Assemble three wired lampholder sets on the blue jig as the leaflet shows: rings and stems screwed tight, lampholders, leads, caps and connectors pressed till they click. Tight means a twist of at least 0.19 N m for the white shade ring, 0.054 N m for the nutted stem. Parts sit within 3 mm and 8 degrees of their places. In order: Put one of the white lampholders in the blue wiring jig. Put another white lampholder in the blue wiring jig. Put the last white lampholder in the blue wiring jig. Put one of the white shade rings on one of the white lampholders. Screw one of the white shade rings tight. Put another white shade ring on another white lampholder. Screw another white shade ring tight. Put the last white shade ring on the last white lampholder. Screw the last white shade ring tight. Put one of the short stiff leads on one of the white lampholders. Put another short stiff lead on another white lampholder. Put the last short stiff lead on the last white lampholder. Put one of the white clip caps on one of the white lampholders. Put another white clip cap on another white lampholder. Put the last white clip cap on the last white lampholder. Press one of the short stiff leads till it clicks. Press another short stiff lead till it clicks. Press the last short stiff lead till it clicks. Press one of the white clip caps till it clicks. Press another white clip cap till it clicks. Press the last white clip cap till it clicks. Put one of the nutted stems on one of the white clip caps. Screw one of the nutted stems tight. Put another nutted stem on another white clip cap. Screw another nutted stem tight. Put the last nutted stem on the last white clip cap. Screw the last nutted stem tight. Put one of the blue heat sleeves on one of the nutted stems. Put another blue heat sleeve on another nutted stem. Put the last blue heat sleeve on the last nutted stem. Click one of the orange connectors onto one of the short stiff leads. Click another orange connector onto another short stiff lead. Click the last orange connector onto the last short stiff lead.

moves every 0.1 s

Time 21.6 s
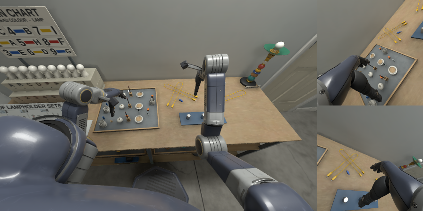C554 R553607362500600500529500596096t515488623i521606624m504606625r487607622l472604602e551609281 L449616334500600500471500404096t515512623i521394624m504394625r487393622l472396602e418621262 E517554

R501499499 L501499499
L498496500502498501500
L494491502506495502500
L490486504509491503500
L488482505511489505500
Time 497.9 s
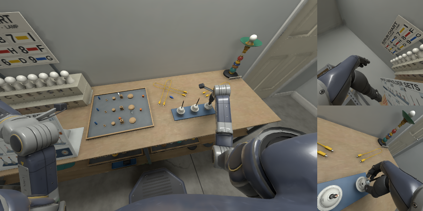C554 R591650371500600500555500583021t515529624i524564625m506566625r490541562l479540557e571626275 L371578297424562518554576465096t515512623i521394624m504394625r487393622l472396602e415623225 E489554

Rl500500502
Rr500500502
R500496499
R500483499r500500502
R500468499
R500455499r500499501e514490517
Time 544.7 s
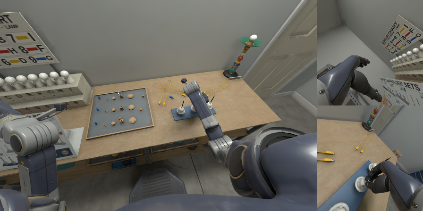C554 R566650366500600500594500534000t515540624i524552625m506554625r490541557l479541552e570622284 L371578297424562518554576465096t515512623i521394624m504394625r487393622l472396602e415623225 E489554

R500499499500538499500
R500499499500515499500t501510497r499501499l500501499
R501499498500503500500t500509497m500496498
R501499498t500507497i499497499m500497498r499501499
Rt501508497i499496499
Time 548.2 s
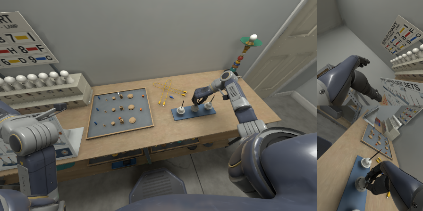C554 R566650366500600500400500508002t515536624i524554626m506553626r490540566l478539559e595603293 L371578297424562518554576465096t515512623i521394624m504394625r487393622l472396602e415623225 E489554

R500500498500548500500t501506498i499498498m500499498r500500498l501500499
R500500498500555500500t501511496i499497498m500497497r500500497l501500497e490533453
R499499498501557500500
R498499499501557500500i499496499m500495498r500500497
R498499499500556500500r500500497l501501498
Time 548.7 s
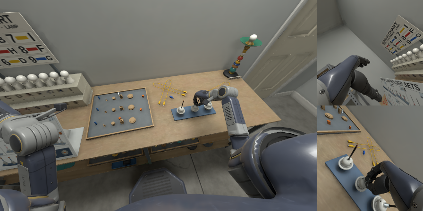C553 R566650366500600500457500590000t515538623i524553625m507554625r490540563l479539556e587620271 L371578297424562518554577465096t515512623i521394624m504394625r487393622l472396602e415623226 E489554

R498499499500555500500m499494498l501501498
R498499499500555500500r500500497l500501498
R498499499500555499500e480505508
R499499500500554499500r500501497l500500498
R499499500500555499500
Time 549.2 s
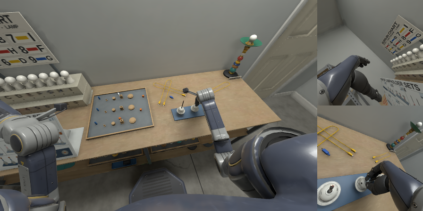C554 R566651366499600500555500584000t515538623i524553625m506553625r490540559l479541553e573626270 L371578297424562518554577465096t515512623i521394624m504394625r487393622l472396602e415623225 E489554

R499499500499557499500t502509498r500501498l500501498
R500499500499557499500e492483551
R500499500499555499500i499496499r499501498
R499499500499538499500
R499499500499516499500
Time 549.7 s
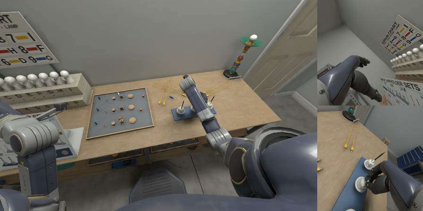C554 R566650366501600500599499512000t515539624i524553625m506553625r490542556l478542551e568619291 L371578297424562518554576465096t515512623i521394624m504394625r487393622l472396602e415623225 E489554

R500499499t501510497i499494498m500495498r500502499l500500499
hold
hold
R500499499
hold
R501498499
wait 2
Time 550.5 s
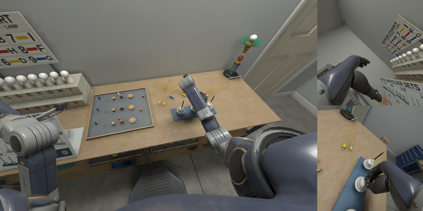C554 R566650366501600499599499511000t515539624i525553625m506551625r490543556l478542551e567619292 L371578297424562518554576465096t515512623i521394624m504394625r487393622l472396602e415623225 E489554

R501499499500498500500
R501499499500492500500t501507498i498497499m500499499r500499502l500500501
R501499499500472501500t500500499i499502499m500505500r500496503l501499503
R501499499500452501500t500495500i500507500m501509501r500498508l501498507e516515460
R501499498501443500500t500494500i500507500m501510501r500499505l501498505
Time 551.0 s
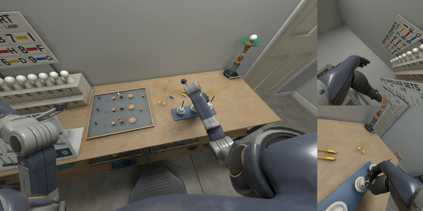C554 R566650366500600499581500558006t515536624i524557625m506557625r490540561l479540555e571623283 L371578297424562518554576465096t515512623i521394624m504394625r487393622l472396602e415623225 E489554

R500499498501442500500t499494500i500506500m501508501r500500504
R500500498500443500500t500497500m500503500r500500502l500500502e508508465
R500500499500445500500i500501500r500500502
R500500500501446501500t500501500r500500502l500500502
R501500500501445501500i500499500r500500502e529488500
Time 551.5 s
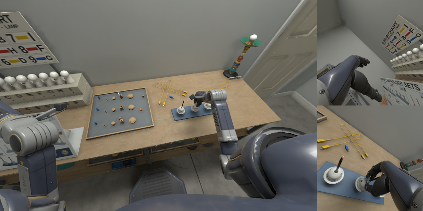C554 R566650366501600500490500599014t515532624i524562625m506562625r490540565l478539559e577625267 L371578297424562518554576465096t515512623i521394624m504394625r487393622l472396602e415623226 E489554

R502500499500443501500
R502499498500442501500
R501499499500441501500
R500499500499441501500
R500499500499441501500
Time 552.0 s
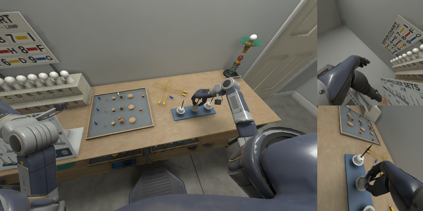C554 R566650366501600500407501536013t515533624i524561625m506561625r490540566l478539559e594611281 L371578297424562518554577465096t515512623i521394624m504394625r487393622l472396602e415623226 E489554

R500498500500441502500
R499497500500458502500
R499497500500483501500
hold
R500499498500500500500
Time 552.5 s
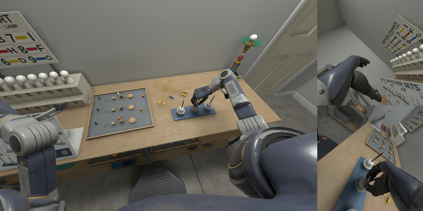C554 R566650366499600500401499489013t515533624i524561625m506561625r490540566l478539559e594600297 L371578297424562518554577465096t515512623i521394624m504394625r487393622l472396602e415623225 E489554

R500499499i500499500m500499500
Rt500504500i500496500m500495500
R500499499500501500500i500496500
R500499498500502500500i500495500m500495500
R500499498500504500500t500503500i500495500m500495500
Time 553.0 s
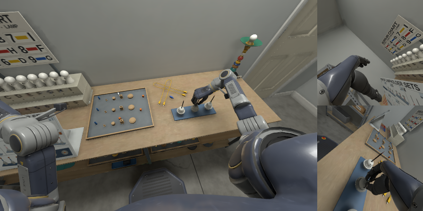C554 R566650365499600500400499491005t515536624i524556625m507557626r490540566l478539559e594600296 L371578297424562518554576465096t515512623i521394624m504394625r487393622l472396602e415623225 E489554

R500499499500507500500t500504500i500495500m499500500
R500500499500511500500t500499500m500499499
R500500498500525499500t500503498i499499499m500497498e504515476
R500500498500544499500t501506498i499499499m500495498r500500497l501500498
R500500498500554500500t501505499m500496499
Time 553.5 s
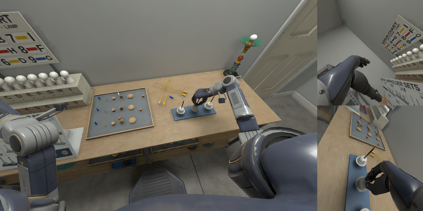C554 R566650365500600500409501540001t515538624i523552625m506557625r490540564l479539558e595608285 L371578297424562518554576465096t515512623i521394624m504394625r487393622l472396602e415623225 E489554

R500499498501557500500t501504499m499495498r500500497l501500497
R499499498501557500500t501505498r500500497e476529462
R499499499500557500500i499498499m499493497l500500498
R499499500500556500500t500506498m500492497r500500497l500500498
R499499500500555499500t500506498i499497498m500492496r500500497l500501498
